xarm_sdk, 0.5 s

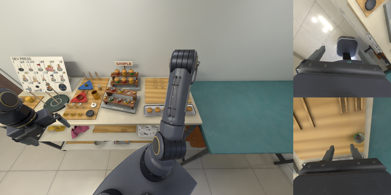R 313 -649 109, 1 0 -100, -70 -71 0, 52. L 420 148 250, 0 0 -100, 0 -100 0, 110. Base. Head -41 50. Camera 30 -52 688, 48 -42 -77, -66 -75 0
right.set_servo_cartesian([313.1, -649.4, 108.8, -179.8, -0.6, -44.6])
right.set_gripper_position(404)
left.set_servo_cartesian([419.9, 147.6, 249.7, -180.0, 0.1, 0.0])
left.set_gripper_position(850)
base.move(0.0, 0.0, 0.0)
head.move(-41.0, 50.1)

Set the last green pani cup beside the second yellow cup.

right.set_servo_cartesian([272.9, -708.4, 76.1, -179.6, 0.1, -43.2])
left.set_servo_cartesian([419.9, 147.2, 249.8, -180.0, 0.1, 0.0])
